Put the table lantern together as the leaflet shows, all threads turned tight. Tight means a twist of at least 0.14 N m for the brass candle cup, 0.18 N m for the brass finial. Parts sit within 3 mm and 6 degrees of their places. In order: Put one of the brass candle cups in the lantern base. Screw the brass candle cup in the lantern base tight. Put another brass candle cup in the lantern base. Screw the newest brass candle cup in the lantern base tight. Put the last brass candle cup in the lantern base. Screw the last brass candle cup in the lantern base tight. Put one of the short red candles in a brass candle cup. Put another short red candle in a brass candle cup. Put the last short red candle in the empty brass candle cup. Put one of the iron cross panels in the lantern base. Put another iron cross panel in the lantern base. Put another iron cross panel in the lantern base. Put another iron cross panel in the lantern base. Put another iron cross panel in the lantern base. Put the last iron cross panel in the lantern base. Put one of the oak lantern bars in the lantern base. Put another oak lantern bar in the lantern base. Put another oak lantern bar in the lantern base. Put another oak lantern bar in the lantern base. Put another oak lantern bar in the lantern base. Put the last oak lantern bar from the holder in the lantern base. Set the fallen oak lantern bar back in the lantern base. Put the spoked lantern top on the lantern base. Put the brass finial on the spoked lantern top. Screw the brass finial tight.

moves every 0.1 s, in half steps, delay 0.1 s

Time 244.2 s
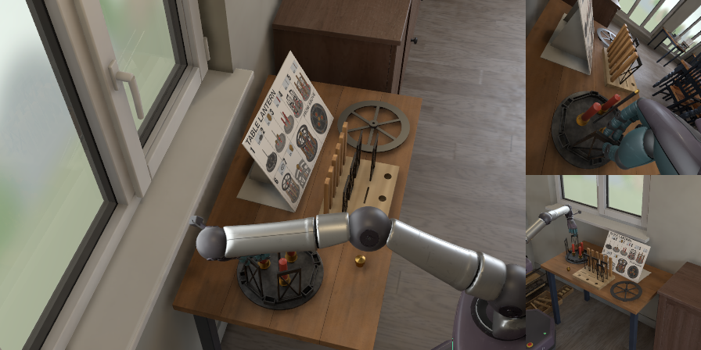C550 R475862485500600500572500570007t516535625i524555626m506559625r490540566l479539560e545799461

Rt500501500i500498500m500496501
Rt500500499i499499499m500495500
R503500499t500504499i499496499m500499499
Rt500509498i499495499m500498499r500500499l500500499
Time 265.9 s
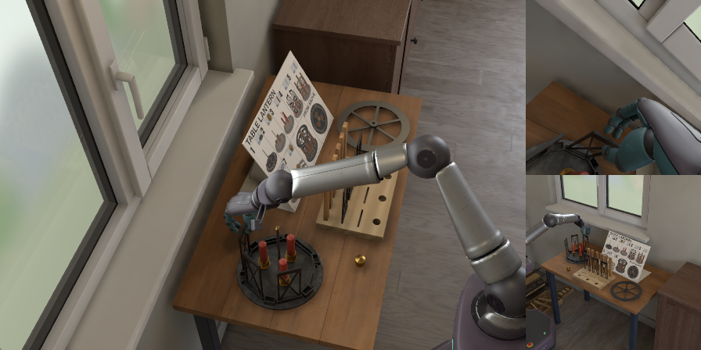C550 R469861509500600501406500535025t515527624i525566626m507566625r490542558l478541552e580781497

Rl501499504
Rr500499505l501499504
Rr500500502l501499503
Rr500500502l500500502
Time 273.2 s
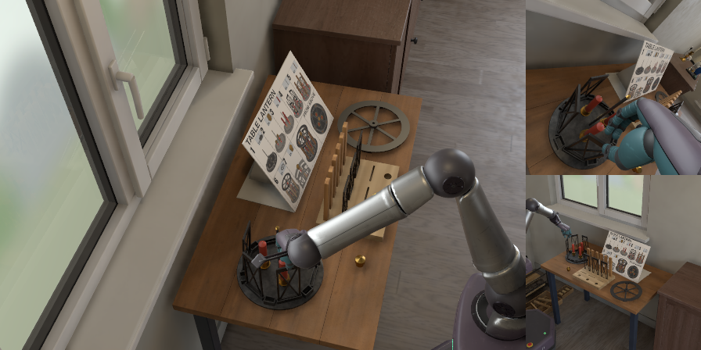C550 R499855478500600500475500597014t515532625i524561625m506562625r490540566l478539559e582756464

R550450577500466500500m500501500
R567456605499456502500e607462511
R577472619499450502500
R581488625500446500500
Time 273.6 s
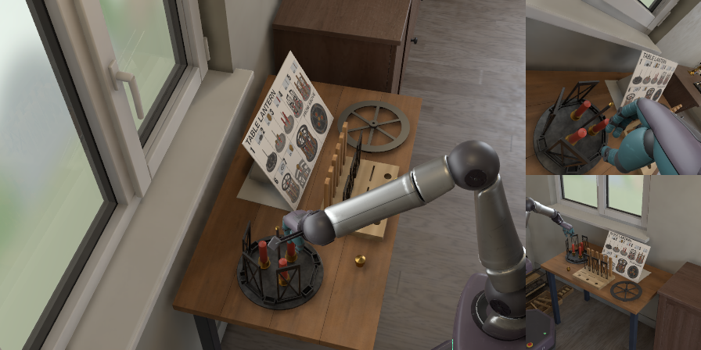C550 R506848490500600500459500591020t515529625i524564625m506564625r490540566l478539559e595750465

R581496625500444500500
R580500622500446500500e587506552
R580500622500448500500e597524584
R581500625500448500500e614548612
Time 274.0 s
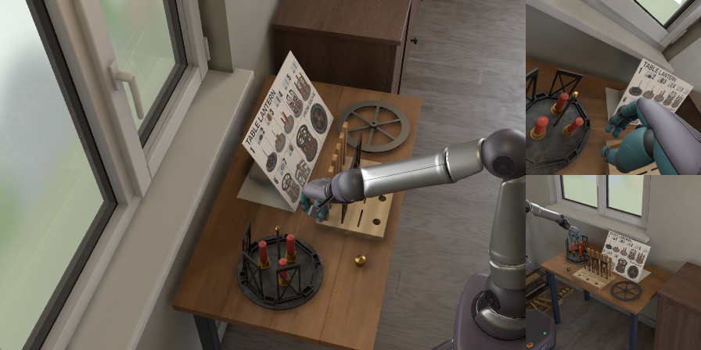C550 R519847511500600499432501573020t515529625i524564625m506564625r490540566l478539559e611748470

R582502627502446501500e630576631
R581522625501446503500
R577546617501450503500
R560558589501460503500
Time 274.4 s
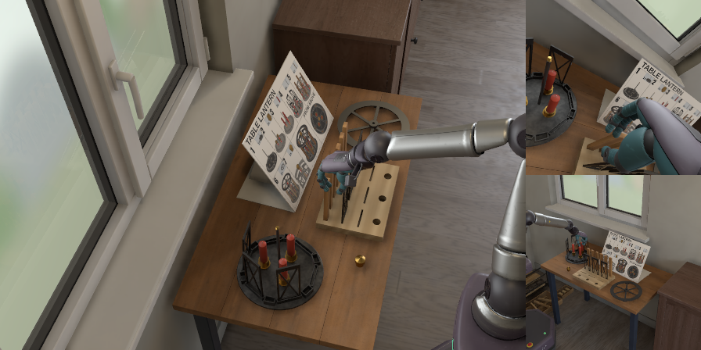C550 R532848533501600500412501548020t515529625i524564625m506564625r490540566l478539559e632760491

R540552558502474501500
R520532527501486498500
R507514509501494498500
hold
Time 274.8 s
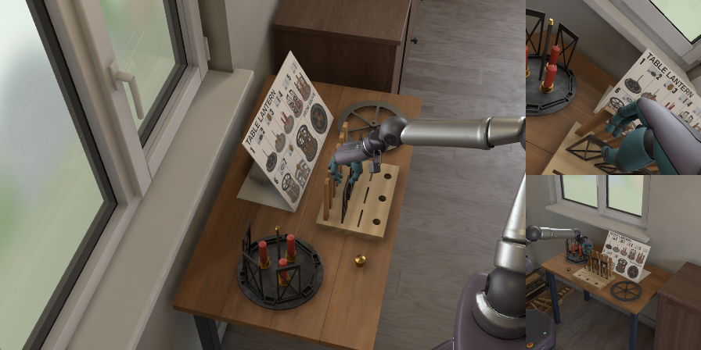C550 R541857545500600500405500530020t515529625i524564625m506564625r490540566l478539559e644776505

hold
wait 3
R501498496
R500498496
hold
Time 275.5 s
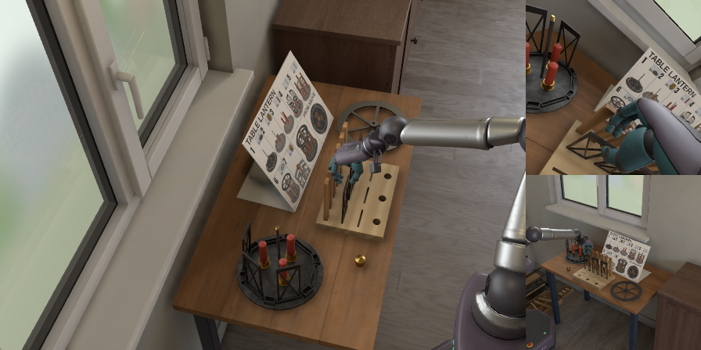C550 R541858546500600500404500529020t515529625i524564625m506564625r490540566l478539559e644777505

hold
hold
R501508496t500506500i500496500m500495500
R501518496
R501526496t500506500i500495500m500495500
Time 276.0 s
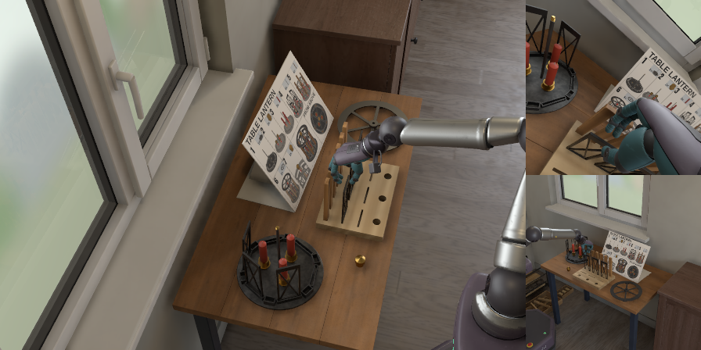C550 R541858546500600500404500529018t515530625i524563625m506563625r490540566l478539559e643777505

R501524498t500506500i500495500m500495500
R501516498t500506500i500495500m500495500
Rt500506500i500495500m500495500
Rt500501500i500495500m500499500
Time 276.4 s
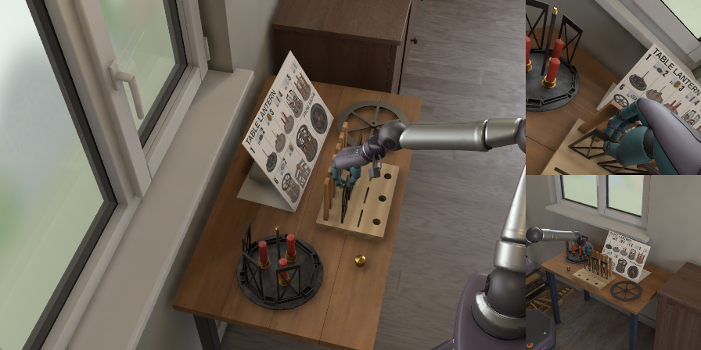C550 R541862545500600500404500529004t515538625i524557625m506556626r490540566l478539559e643778506

Rt500506498i500498499m500498499
Rt501512495i499497498m499496497r500500498l500501499
Rt502518493i498495497m499494496r500500497l501500497
R501490498i498493497m499493496l501501497
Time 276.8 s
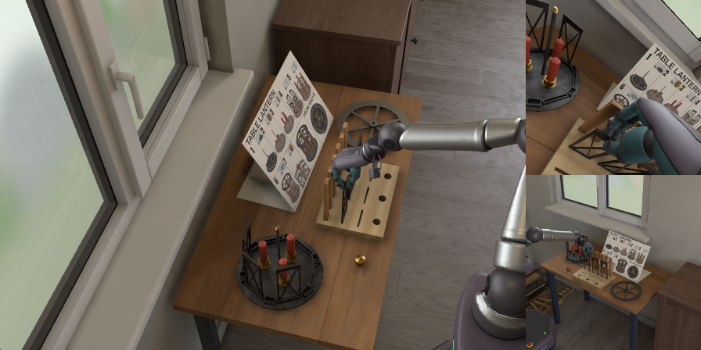C550 R541863545500600500404500529001t515539625i524555626m506555625r490540565l478539559e643778506

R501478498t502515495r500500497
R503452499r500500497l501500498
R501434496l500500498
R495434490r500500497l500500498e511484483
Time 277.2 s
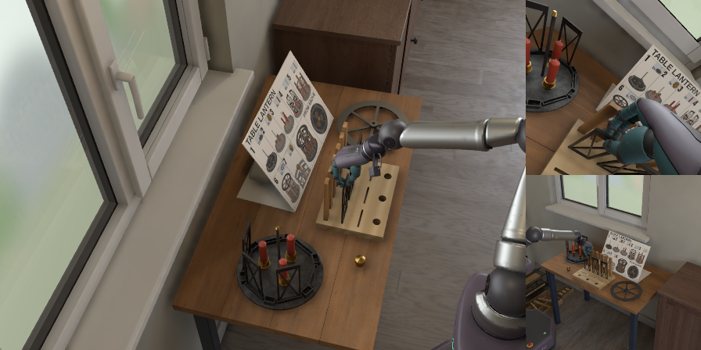C550 R541860545500600500404500529000t515540624i523555625m506556625r491540561l479540556e643777505

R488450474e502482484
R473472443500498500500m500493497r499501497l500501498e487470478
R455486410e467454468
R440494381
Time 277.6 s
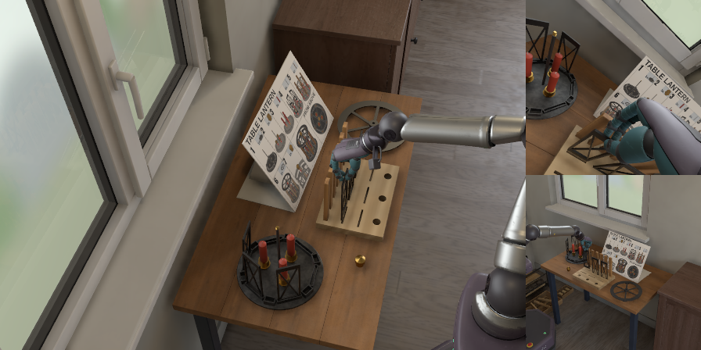C550 R539851542500600500404500529000t515540625i523555625m506555625r490540558l479540553e643773502

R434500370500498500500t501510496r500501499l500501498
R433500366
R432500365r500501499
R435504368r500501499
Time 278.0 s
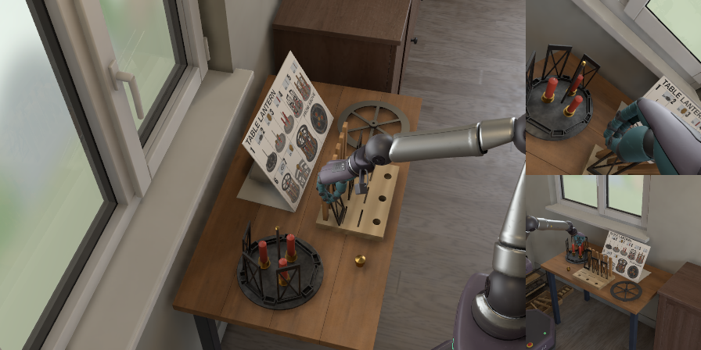C550 R528850520500600500404500528000t515545623i523553624m506552624r490541557l478542551e633762494

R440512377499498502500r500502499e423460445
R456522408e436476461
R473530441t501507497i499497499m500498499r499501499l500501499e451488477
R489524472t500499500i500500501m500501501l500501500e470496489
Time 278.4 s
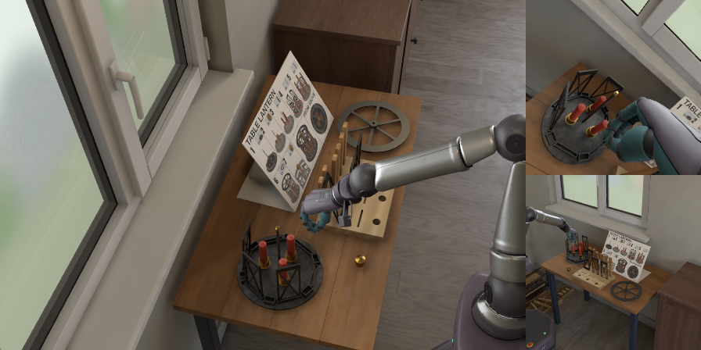C550 R517852499500600500404500527000t515545623i523553624m506552624r490543556l478542551e619755484

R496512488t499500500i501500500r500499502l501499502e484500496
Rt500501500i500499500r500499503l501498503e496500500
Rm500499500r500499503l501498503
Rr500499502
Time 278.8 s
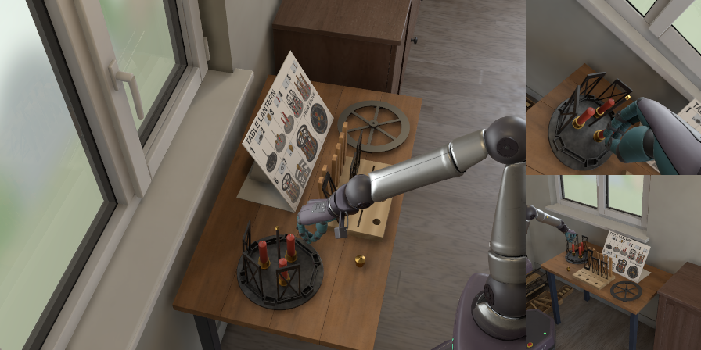C550 R515855495500600500404500527000t515544624i524554625m506553625r490542557l478541552e615754482

hold
R504486501t500494501i500505501m500506501r500500502l500500502
R507474509t500481501i501517501m500515501r500500502l500499504
R521472536t500475501i501524500m500519500r500497504l500499503
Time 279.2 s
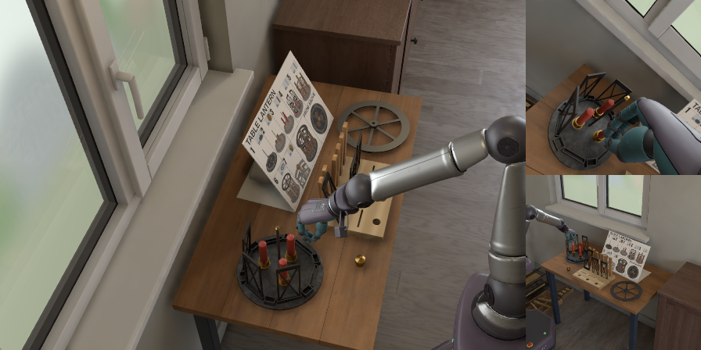C550 R515854496500600500404500527001t515541624i523557626m506556625r490542560l478540555e616754483

R533482564t500477500i500518499m500520500r500498504
R539506572i500510499l501500502
R534526562r500500502
R521526536i500501500r500501502
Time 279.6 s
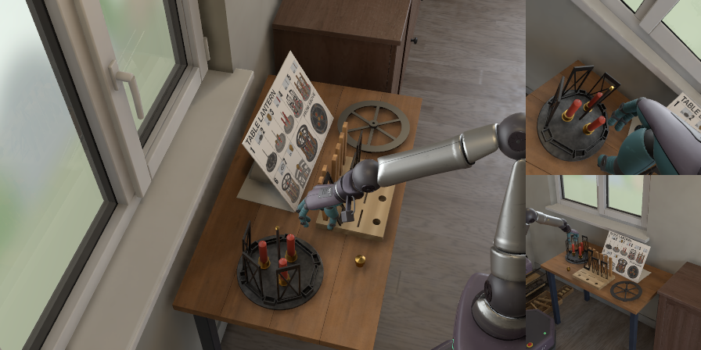C550 R520853506500600499404500527048t515515625i524579625m506578626r490540564l479539558e623756487

Rl500500501
hold
R503500499
hold
hold
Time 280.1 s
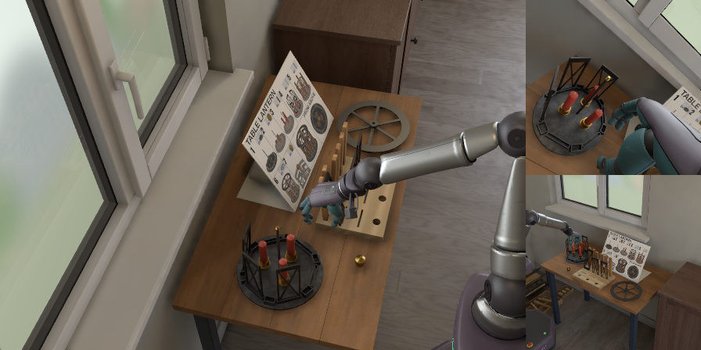C550 R522855509500600500404500527050t515514625i524579625m506579626r490540566l478539559e624759490

hold
hold
R502498501
hold
hold
R503500499
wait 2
Rt500499500i500502500m500499499
Rt500494501i498508502m499489495
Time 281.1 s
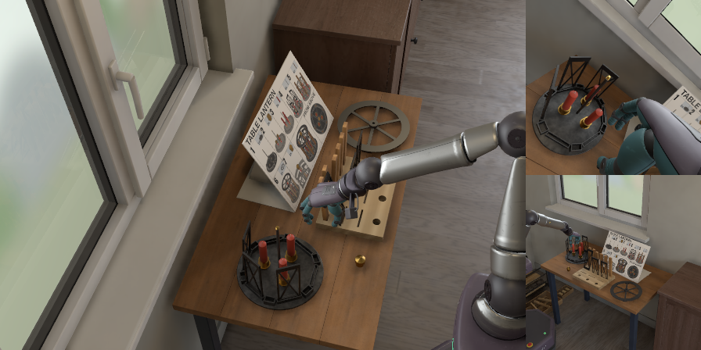C550 R522856509500600500404500527050t515514625i524579625m506579626r490540566l478539559e624759490

Rt499485501i495515501m499474480
Rt500479499i495520499m500468462
Rt500481497i494516497m501479458
Ri495510497m501492472
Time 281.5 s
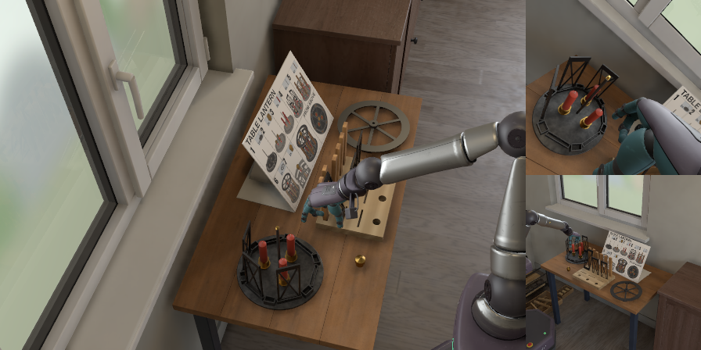C550 R522856509500600500404500527062t515496625i519599626m505547594r490540566l478539559e624759490

Rm501499489
Rm500499496
hold
Ri500502499m500500499
hold
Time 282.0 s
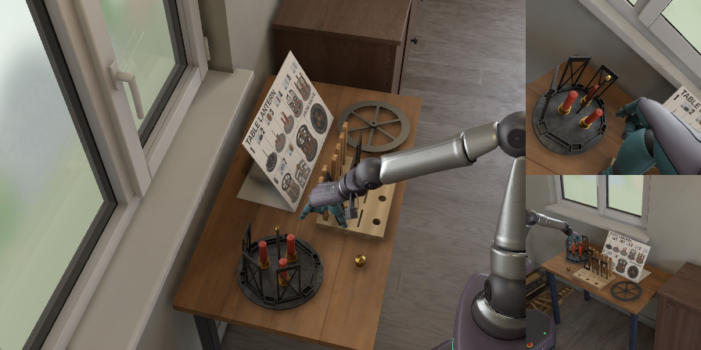C550 R522856509500600500404500527071t515488623i515604624m506543574r490540566l478539559e624759490

hold
R503484510499500497500t500504501i500498500e511508511
R503468527498500493500t500518502i500489501e517518522
R503456565493502489500i500490500e519536541
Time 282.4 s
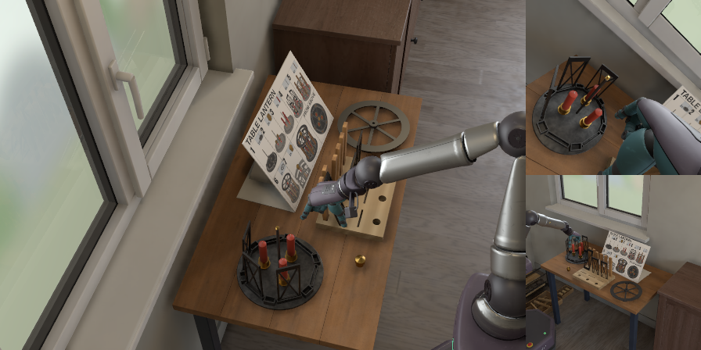C550 R522854510501600499404501527066t515490623i515598626m506544574r490540566l478539559e625759490

R502456601490502486500t500513500e508550557
R504470630489502483500t500511500i500493499e495564569
R506484641490502481500t500513500i500490500e477572571
R506498641490502481500t500512500i500489500
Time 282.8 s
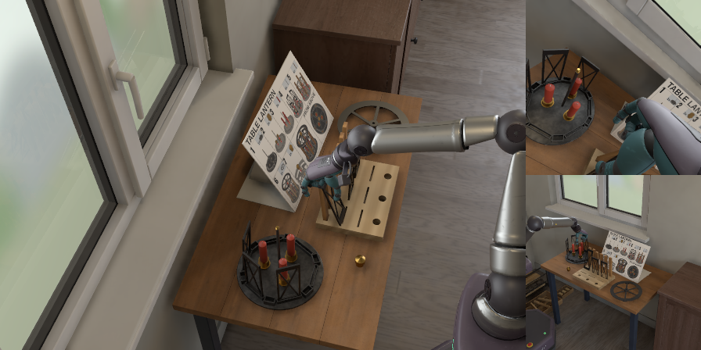C550 R523848528509599494405511528040t515510625i515586626m506544574r490540566l478539559e627767499

R505504633489504483500t500510500i500489500
R503516599490504486500t500508500i500488500
R504524563493502489500t500508500i500487500
R502520529t500509500i500492500
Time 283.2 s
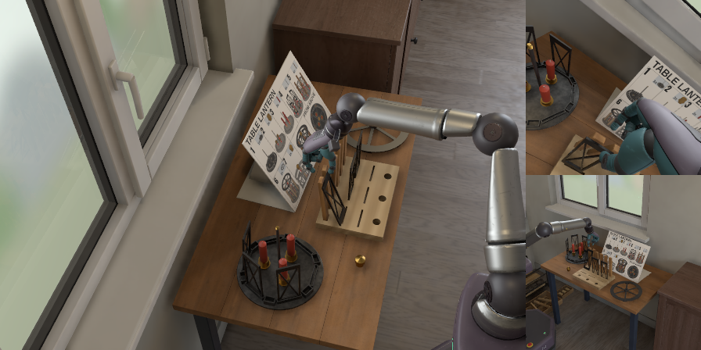C550 R524850549519597487407522529020t515523625i515571626m506544574r490540566l478539559e619779510

Rt501504499i501494499m500500499r500500499
Rt500503500i500497500m499500500r500499500
Rt500503499i500495499m500499500r500500499
Rt501508498i501491498m500500498r500501498l501500498
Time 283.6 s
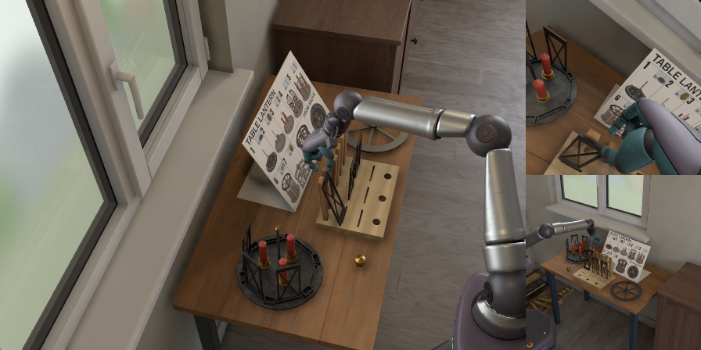C550 R524852551521597486407524528010t515529624i516564626m506544574r490540566l478539559e617782512

Rt500501500i500497500m501500500r500501500l501500500
Rt500504499i500496499m500500499r500500499l500500499
Rt499497501i499505501m500500502r500500501l500500501
Rl500500501
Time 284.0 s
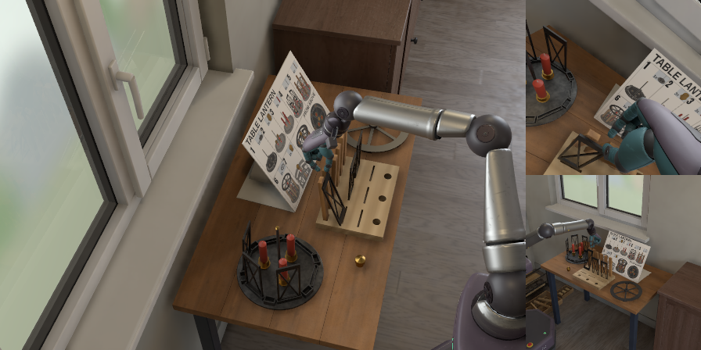C550 R524852551521597486407524528002t515534623i516558624m507543573r490540565l479539558e617782511

Rm500500501
Rr500500501
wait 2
R503500497493502502500
R508506497488504504500
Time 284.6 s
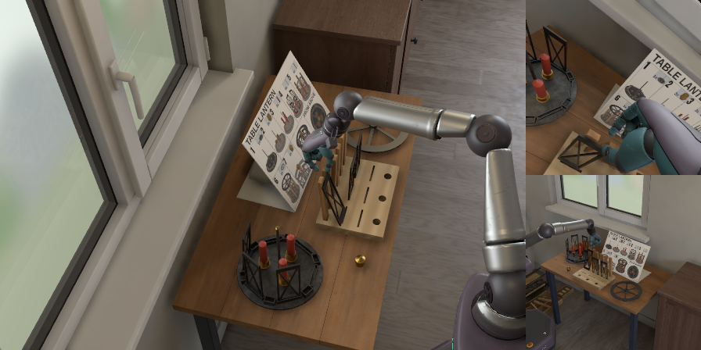C550 R524852551521597486407524528007t515531624i515562625m506543575r490540566l479539560e617782511

R510514495488504504500
R512522496
R511526493
R510528495
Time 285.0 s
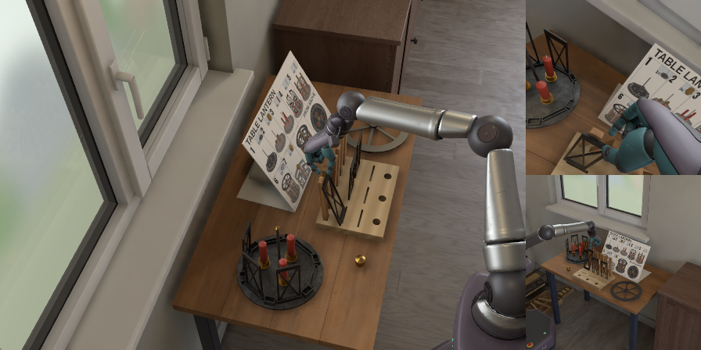C550 R525854551519596480407524529007t515531624i515562625m506543575r490540566l479539560e618784513

R510524495
R510520497
R508512497
R506508496
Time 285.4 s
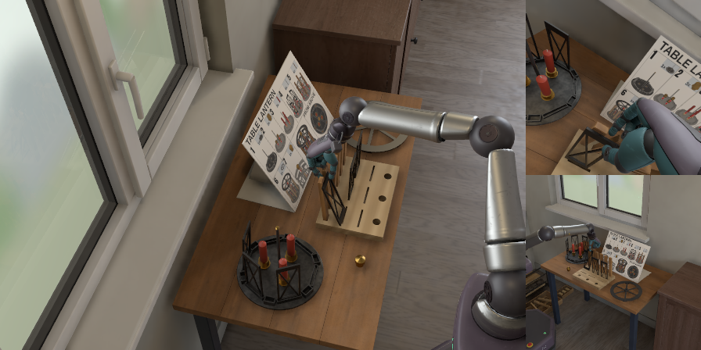C550 R527859550519596480407524529007t515531624i515562625m506543575r490540566l479539560e619785513

R506502496
R510498495e510502502
R513494494
R513494494
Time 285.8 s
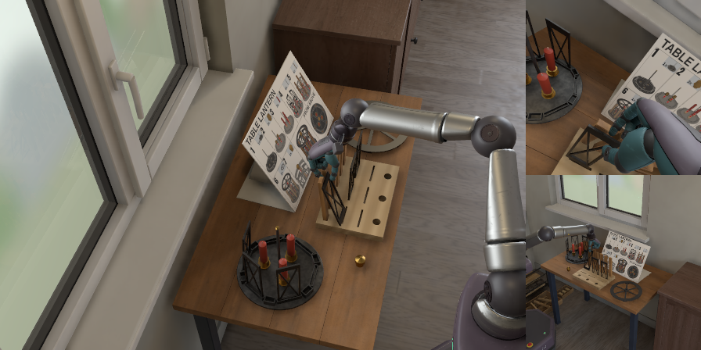C550 R528859550519596480407524529007t515531624i515562625m506543575r490540566l479539560e620785514

R514494492501500503500
R514494492502500505500
R518494492502500507500
R520492493502500507500
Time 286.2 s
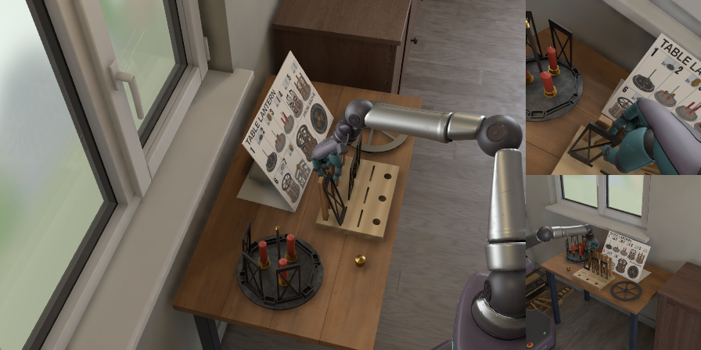C550 R530859549517597481407522529007t515531624i515563625m506543575r490540566l479539560e624784513

R520494493502500507500
R521494491503500508500
R523494491503500508500
R523494491503500508500
